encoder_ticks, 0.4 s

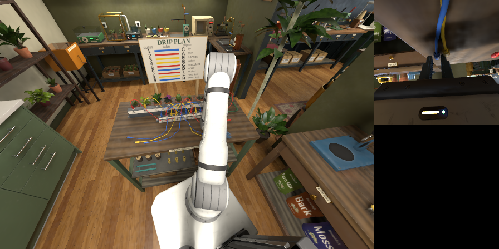R joints 33 43 130 -96 49 -8, 320 -366 20, -28 -72 -64, 93 -37 1, 16. Torso joints 551. Base. Head -26 49. Camera -8 116 719, 59 -29 -75, -45 -90 0
2420,2543,3524,960,2609,1959,16,551,0,0,2048,1747,2605

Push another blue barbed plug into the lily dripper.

2412,2510,3535,990,2604,1926,20,550,0,0,2048,1747,2605
